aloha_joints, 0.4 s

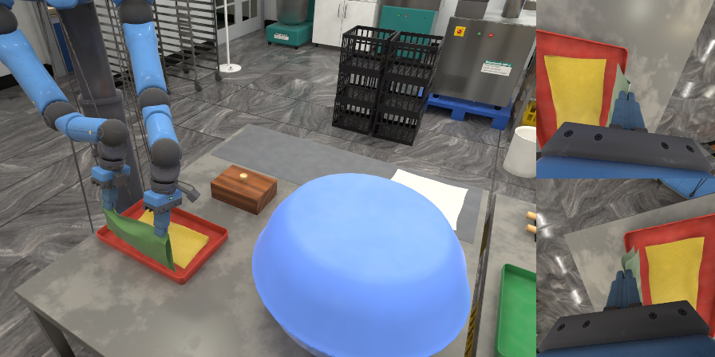R joints -35 40 65 -18 -106 -12, 590 54 157, 15 -26 -95, -64 71 -29, 3. L joints 2 50 47 13 -86 -140, 745 193 155, 20 -21 -96, 65 -71 29, 2. Torso joints 770. Base. Camera 1524 254 846, -78 24 -58, 29 96 1
[0.041, 0.871, 0.815, 0.224, -1.494, -2.436, 0.03, -0.604, 0.704, 1.136, -0.318, -1.853, -0.212, 0.03, 0.770, 0.000, 0.000, 0.000]

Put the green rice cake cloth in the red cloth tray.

[0.081, 0.775, 0.905, 0.234, -1.489, -2.478, 0.00, -0.658, 0.667, 1.111, -0.314, -1.794, -0.145, 0.00, 0.770, 0.000, 0.000, 0.000]
